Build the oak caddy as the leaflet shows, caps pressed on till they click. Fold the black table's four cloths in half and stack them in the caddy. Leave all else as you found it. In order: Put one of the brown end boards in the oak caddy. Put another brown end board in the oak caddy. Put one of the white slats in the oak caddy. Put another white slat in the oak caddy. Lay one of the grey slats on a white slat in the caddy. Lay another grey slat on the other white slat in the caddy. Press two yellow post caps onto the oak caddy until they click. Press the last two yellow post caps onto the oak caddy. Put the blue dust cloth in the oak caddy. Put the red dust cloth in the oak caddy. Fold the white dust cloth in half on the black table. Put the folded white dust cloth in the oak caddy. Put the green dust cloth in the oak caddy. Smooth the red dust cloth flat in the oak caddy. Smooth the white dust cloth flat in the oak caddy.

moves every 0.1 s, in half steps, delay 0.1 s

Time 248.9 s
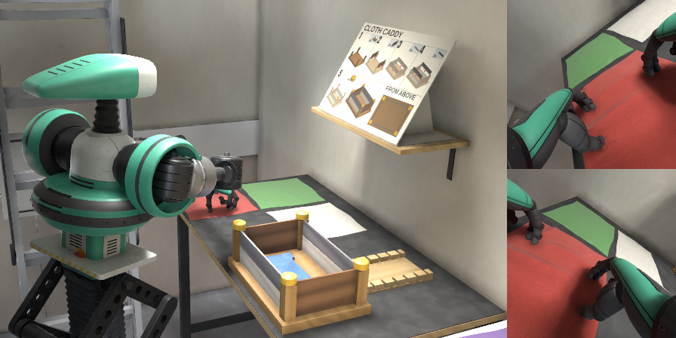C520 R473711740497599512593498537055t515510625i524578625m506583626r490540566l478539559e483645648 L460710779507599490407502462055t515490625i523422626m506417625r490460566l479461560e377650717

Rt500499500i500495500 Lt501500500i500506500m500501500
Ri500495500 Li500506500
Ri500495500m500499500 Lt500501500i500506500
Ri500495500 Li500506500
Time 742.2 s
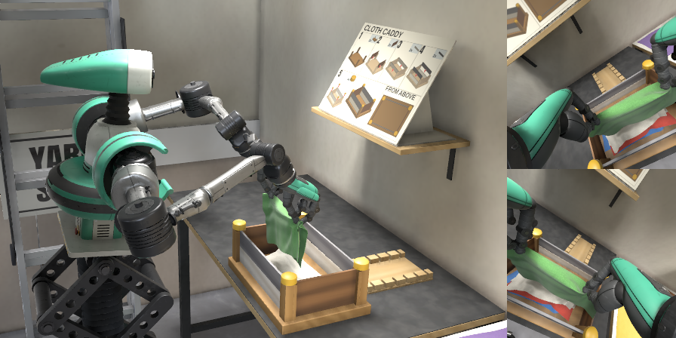C520 R529653589495599512592500539000t511542620i523543623m505556621r490543556l478542551e450625515 L514651626505599488408500461000t511454620i522458622m506440623r490456556l478458551e459605703

hold
R500504500 L498504501
R498508501 L496508500
R496512500500502500500 L496514500
R493514499 L493518499
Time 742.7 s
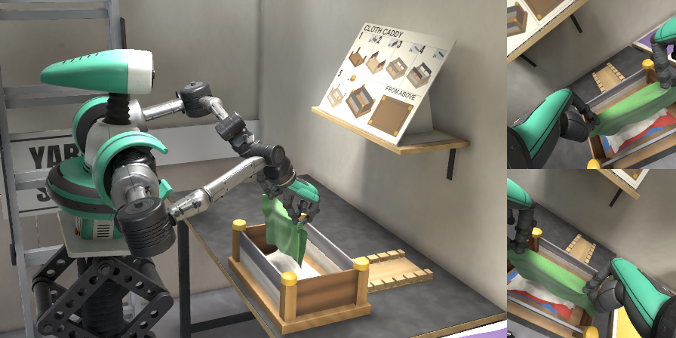C520 R529654590495599512592500539000t511542620i523543623m505556621r490543556l478542551e450625515 L514652626505599488408500461000t511454620i522458622m506440623r490456556l478458551e459606703

R492518498 L490520499
R489520497 L489520497
R489518497 L488522495
R489518497 L486520496
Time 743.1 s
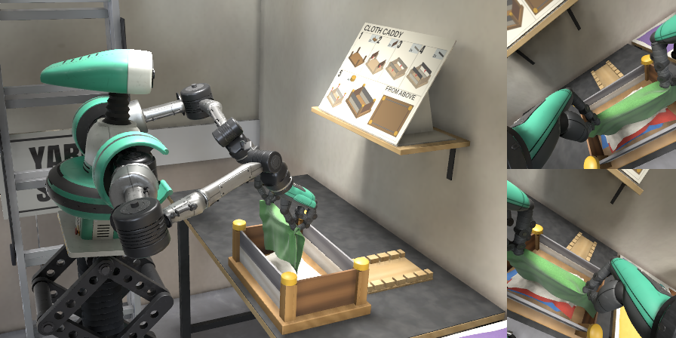C520 R527657589495599512592500539000t511542620i523543623m505556621r490543556l478542551e448625515 L512657626505599488408500461000t511454620i522458622m506440623r490456556l478458551e459608703

R484518495 L484518495
R480516493 L480516493
R480514493 L476514490e500496496
R480514493 L477514492
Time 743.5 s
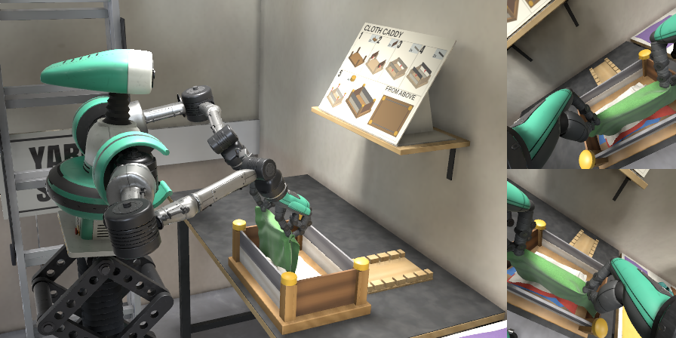C520 R524661588495599512592500538000t511542620i523543623m505556621r490543556l478542551e443625514 L509661625505599488408500461000t511454620i522458622m506440623r490456556l478458551e460609703

R484516493 L483516494
R489518497 L488520495
R497522499499500503500 L496522497
R500524500e503506501 L500524500e505526504
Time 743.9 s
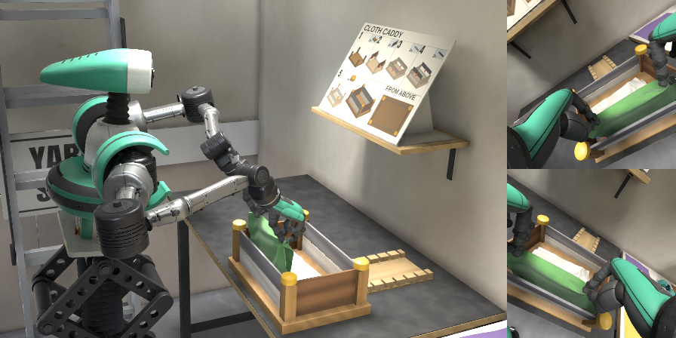C520 R521665587495599512592500539000t511542620i523543623m505556621r490543556l478542551e439625513 L505665623505599488408500461000t511454620i522458622m506440623r490456556l478458551e460610702

R503524501499500503500 L504524503499502503500e506536506
R505522502 L505522504e504532507
R509520504 L509518504498500501500e502524503
R512518505498500501500 L512518505e502526503
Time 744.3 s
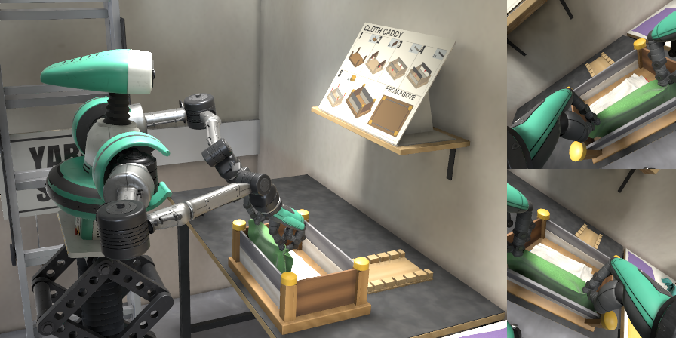C520 R521670587493599511592502539000t511542620i523543623m505556621r490543556l478542551e440626514 L505670623503599488408498462000t511454620i522458622m506440623r490456556l478458551e461616703

R516516507 L516518507e502528503
R521516509 L519516510501500502500e501528506
R523516508499500503500 L521514509499500503500
R519516510 L520516507
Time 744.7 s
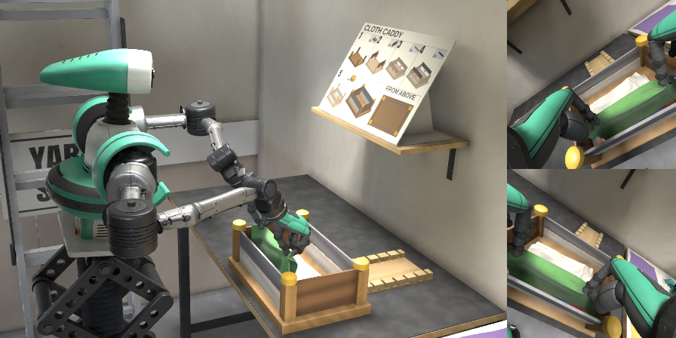C520 R525674588493599511592503539000t511542620i523543623m505556621r490543556l478542551e445625514 L509674625503599487408498462000t511454620i522458622m506440623r490456556l478458551e461621704

R518514508 L518514508
R517514506 L517516509
R516516507 L516516507
R517516509498500501500 L517516506498500501500e499520503
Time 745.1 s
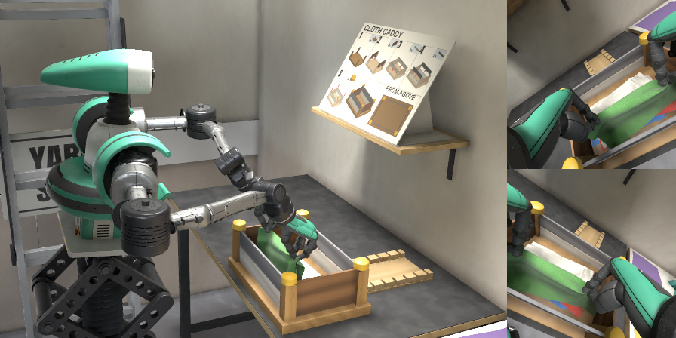C520 R529678590491599511592504539000t511542620i523543623m505556621r490543556l478542551e450625515 L513677627502599487408497462000t511454620i522458622m506440623r490456556l478458551e461624704

R518516508 L518516508e499526503
R518516508 L517516509e499526503
R517516506500500500500 L517516509500500500500
R516516507 L516516507
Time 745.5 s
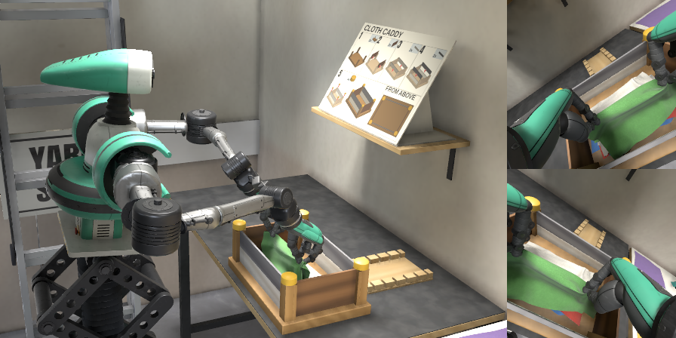C520 R533682592490599510592505539000t511542620i523543623m505556621r490543556l478542551e455626517 L517681628501599486408496462000t511454620i522458622m506440623r490456556l478458551e461629705

R517516506 L517516506
R517516506 L517516506
R517516506 L516516507
R516516507 L516516507e497520499
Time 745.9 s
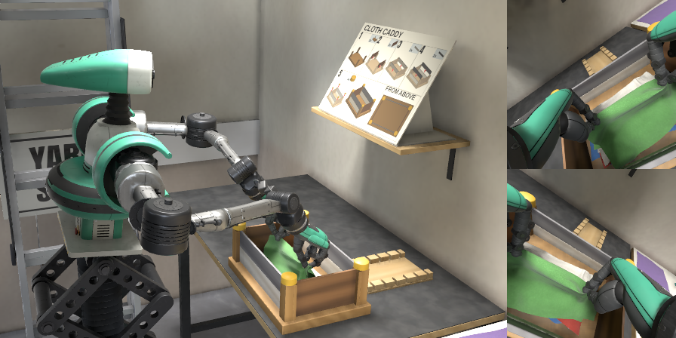C520 R537685593490599510592505539000t511542620i523543623m505556621r490543556l478542551e460626519 L521685630501599486408496462000t511454620i522458622m506440623r490456556l478458551e461631705

R516516507 L516516507e498526497
R516516507 L516516507e498524497
R516518505 L516516507
R517516506 L518516508500500500500
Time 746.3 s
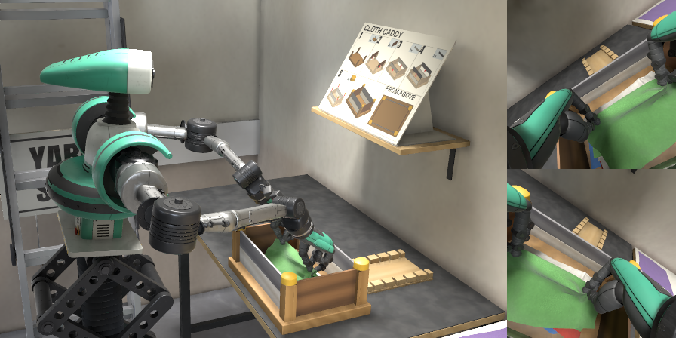C520 R540689595490599510592505539000t511542620i523543623m505556621r490543556l478542551e464626520 L524688631501599486408495462000t511454620i522458622m506440623r490456556l478458551e460636704

R517516506 L517518506
R516516507 L516516507
R513514507 L513514507
R512510505 L512510505
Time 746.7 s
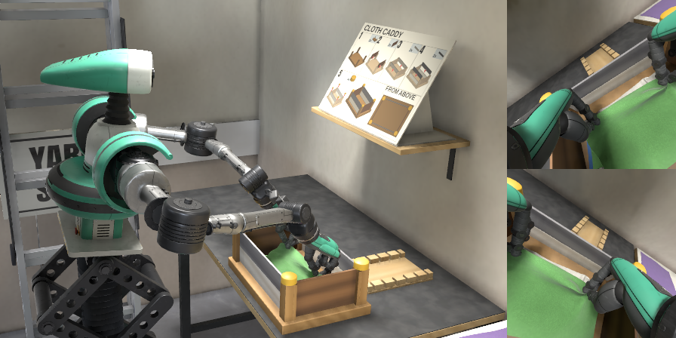C520 R544693597490599510592505539000t511542620i523543623m505556621r490543556l478542551e468627522 L528692633500599486408495462000t511454620i522458622m506440623r490456556l478458551e460638703

R508508502 L508508502
R504504503 L504504503
L501502502
R500500500
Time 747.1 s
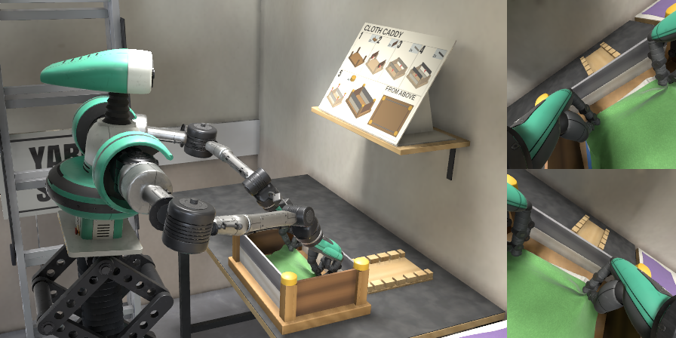C520 R546695597490599510592505539000t511542620i523543623m505556621r490543556l478542551e470628524 L530694634501599486408495462000t511454620i522458622m506440623r490456556l478458551e460638703

hold
hold
R500498500
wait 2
R498496501
hold
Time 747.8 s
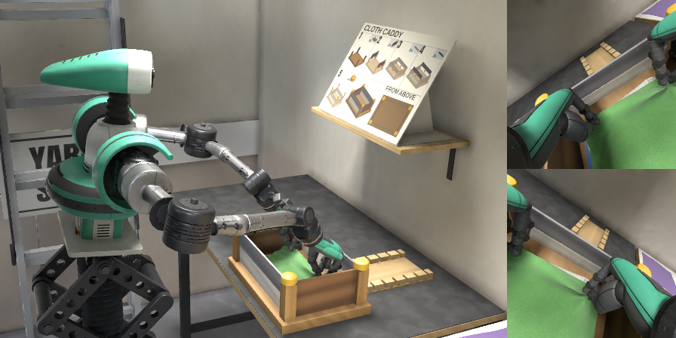C520 R546695597490599510592505539000t511542620i523543623m505556621r490543556l478542551e470628524 L530694634501599486408495462000t511454620i522458622m506440623r490456556l478458551e460639703

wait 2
Lt505498500i500501500m500501500r500501500
Lt504506502i502491502m500498501r500502503l500501501
R500500500 Lt504515504i502481503m500495502r500503507l500501505
Lt503518505i502481503r500502508l501502505
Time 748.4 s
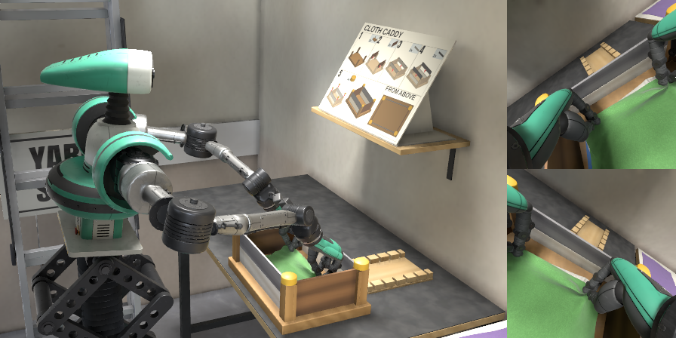C520 R546695598490599510592505539000t511542620i523543623m505556621r490543556l478542551e470628524 L530694634501599486408495462000t512454620i522457623m506440623r490457557l478458551e460639703

Li501485502m500496502r500501506l500501504
Li500492500r500501503
Lt500502500r500500502l500500502
hold
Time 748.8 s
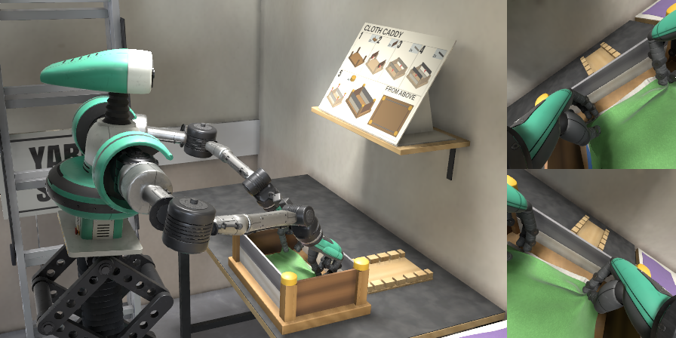C520 R546695598490599510592505539000t511542620i523543623m505556621r490543556l478542551e470628524 L530694634501599486408495462020t515471625i524437626m506435625r490460565l478460556e460639703

Ll500500502
hold
hold
Ll501501501
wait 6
L499496498
L499492498501500502500
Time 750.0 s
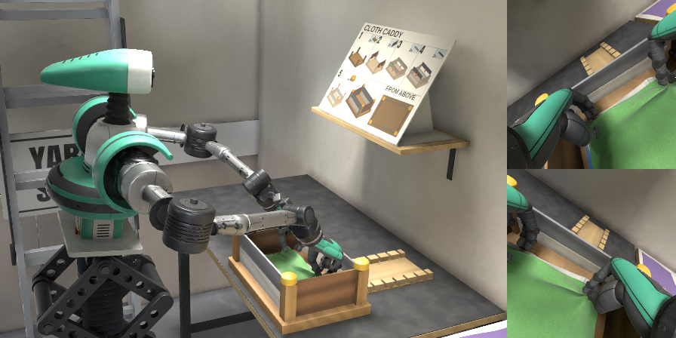C520 R546695598490599510592505539000t511542620i523543623m505556621r490543556l478542551e470628524 L530694634501599486408495462022t515472624i524435625m506435626r490460566l479461559e460639703

L499486498
L496482497499502503500
L491482496500502504500
L487486493
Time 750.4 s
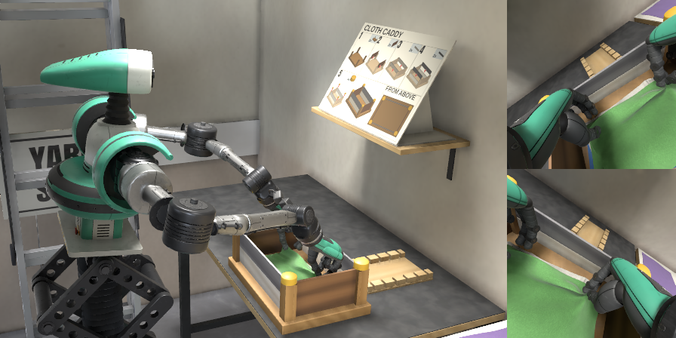C520 R546695597490599510592505539000t511542620i523543623m505556621r490543556l478542551e470628524 L530692633499599486408494462022t515472624i524435625m506435626r490460566l479461559e460638703

L483492491501500502500
L481496490
L481498490499500503500
L479502491500500504500
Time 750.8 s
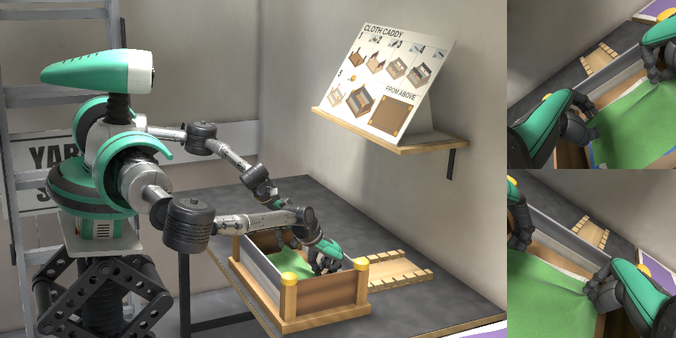C520 R546695598490599510592505539000t511542620i523543623m505556621r490543556l478542551e470628524 L526690632498599487408493462022t515472624i524435625m506435626r490460566l479461559e461637703

L482506492
L483510491501500502500
L484514493501500502500e501500497
L488516495
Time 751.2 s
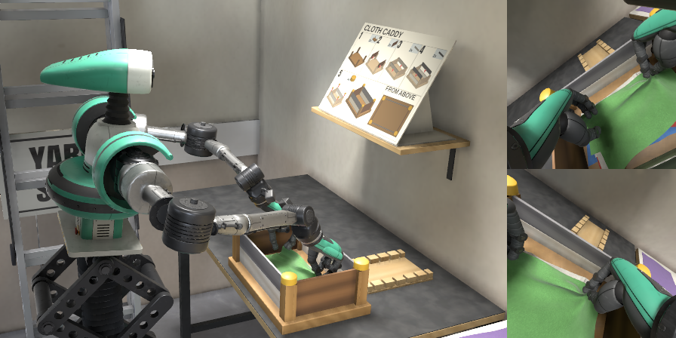C520 R546695598490599510592505539000t511542620i523543623m505556621r490543556l478542551e470628524 L522691630495599487408491462022t515472624i524435625m506435626r490460566l479461559e460638702

L491514496499500503500
L491514496
L495510498
L497506499
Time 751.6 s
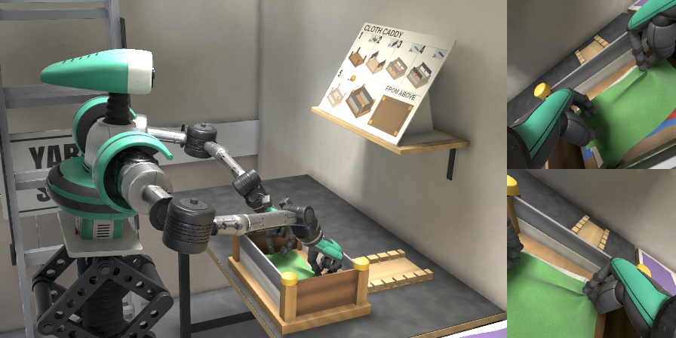C520 R546695598490599510592505539000t511542620i523543623m505556621r490543556l478542551e470628524 L520694628494599487408489462022t515472624i524435625m506435626r490460566l479461559e460639702

hold
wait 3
L499500498
L499502498
hold
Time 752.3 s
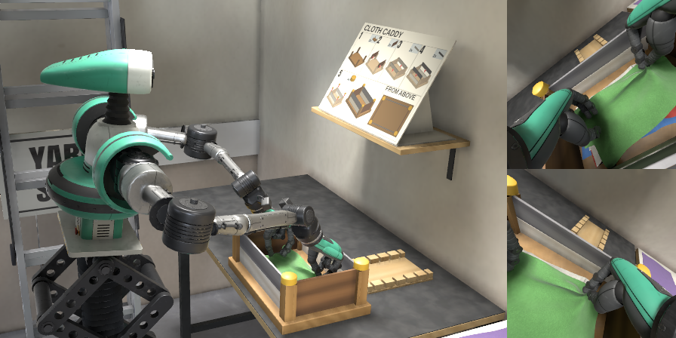C520 R546695598490599510592505539000t511542620i523543623m505556621r490543556l478542551e470628524 L520695628494599487408489462022t515472624i524435625m506435626r490460566l479461559e460639701

L498502501
L498502501
L500502500
L500502500
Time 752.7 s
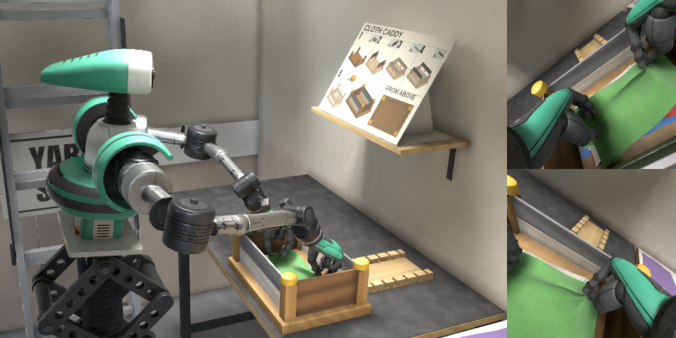C520 R546695598490599510592505539000t511542620i523543623m505556621r490543556l478542551e470628524 L519696628494599487408489462022t515472624i524435625m506435626r490460566l479461559e460639702

L500502500
L500502500
L500502500
L499502498
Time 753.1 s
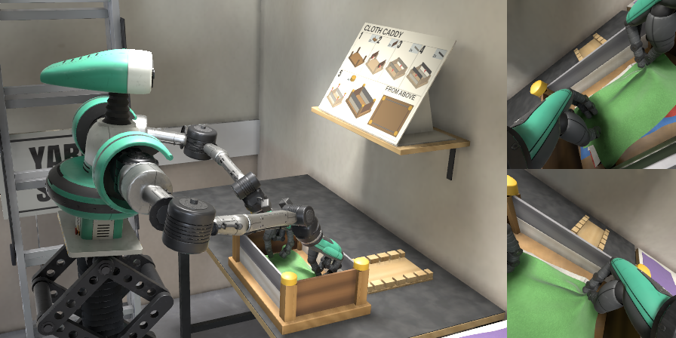C520 R546695598490599510592505539000t511542620i523543623m505556621r490543556l478542551e470628524 L520697628494599487408489462022t515472624i524435625m506435626r490460566l479461559e460640701

hold
L500502500
hold
hold
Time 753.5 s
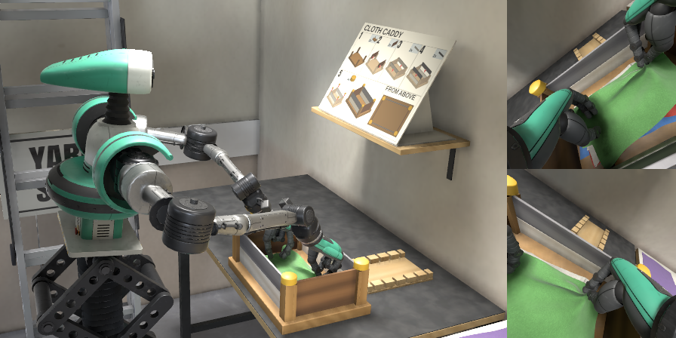C520 R546695598490599510592505539000t511542620i523543623m505556621r490543556l478542551e470628524 L520697628494599487408489462022t515472624i524435625m506435626r490460566l479461559e460640701

hold
hold
L498500501e497508499
L498502501e496516497
L499504498e496518497
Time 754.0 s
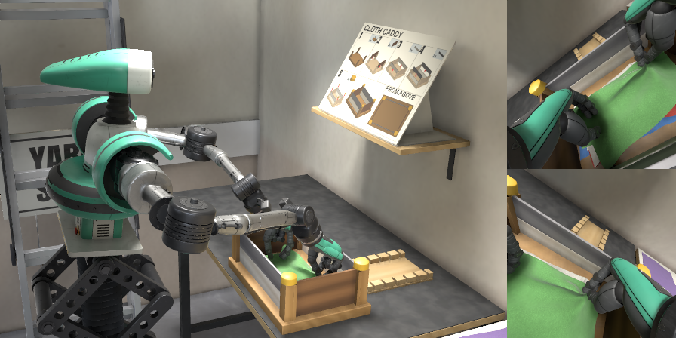C520 R546695598490599510592505539000t511542620i523543623m505556621r490543556l478542551e470628524 L520697628494599487408489462022t515472624i524435625m506435626r490460566l479461559e460641701

L500506500e498516497
L500506500
L500506500
L498506501
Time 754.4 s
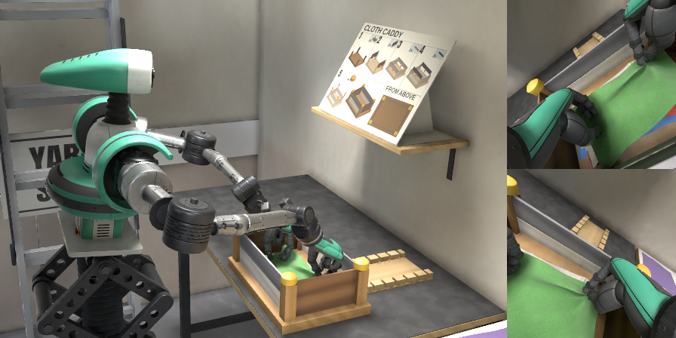C520 R546695598490599510592505539000t511542620i523543623m505556621r490543556l478542551e470628524 L520699628494599487408489462022t515472624i524435625m506435626r490460566l479461559e459644701

L498506501
L500506500
L500506500
L499506498
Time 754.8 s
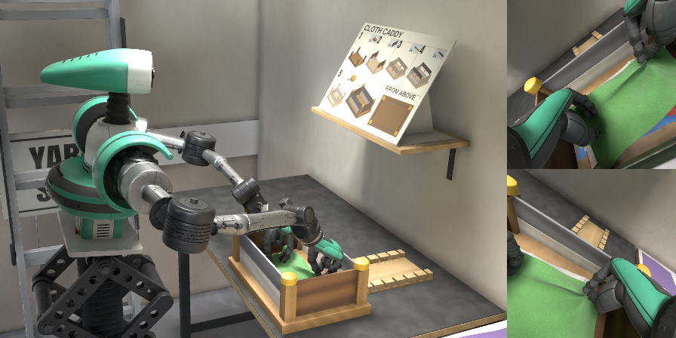C520 R546695598490599510592505539000t511542620i523543623m505556621r490543556l478542551e470628524 L520700628494599487408489462022t515472624i524435625m506435626r490460566l479461559e459645701

L500506500
L498506501
L498508501
L500498500
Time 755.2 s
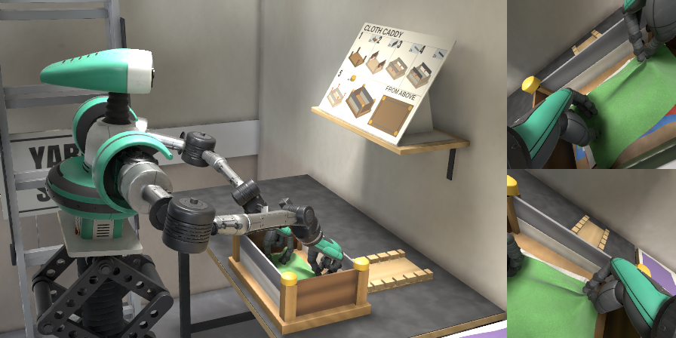C520 R546695598490599510592505539000t511542620i523543623m505556621r490543556l478542551e470628524 L520701628494599487408490462022t515472624i524435625m506435625r490460566l479461559e459645701

hold
hold
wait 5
L500500500
L503500501
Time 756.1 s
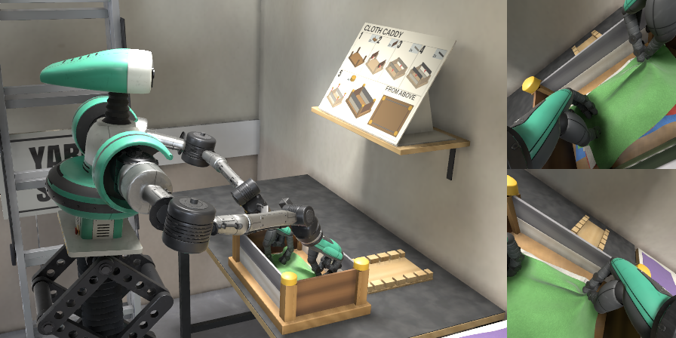C520 R546695598490599510592505539000t511542620i523543623m505556621r490543556l478542551e470628524 L520701628494599487408489462022t515472624i524435625m506435625r490460566l479461559e459645701

L505500502
L506502503
L509502504
L509500504m501498500
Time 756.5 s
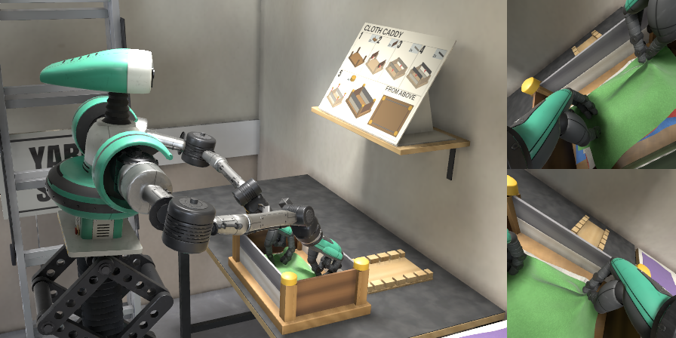C520 R546695598490599510592505539000t511542620i523543623m505556621r490543556l478542551e470628524 L521701629494599487408489462021t515472624i524435625m506436625r490460566l479461559e459645701

L509500504i500499500
L509502504
L509502504m500498501
L509500504m500497501
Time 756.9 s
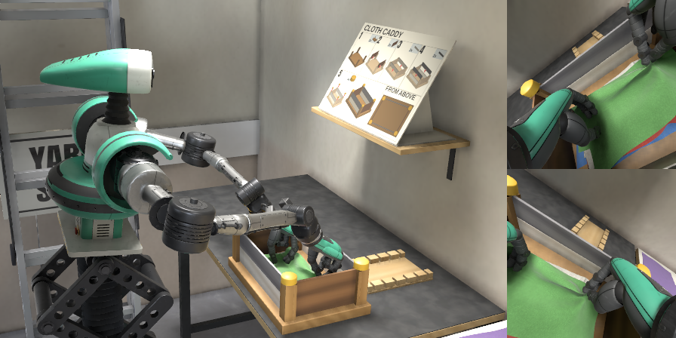C520 R546695598490599510592505539000t511542620i523543623m505556621r490543556l478542551e470628524 L523701629494599487408489462021t515472624i524436625m507436624r490460566l479461559e459645700

L508502502i500498501
L506502503m500497501
L504502503i500498501m499497501
hold
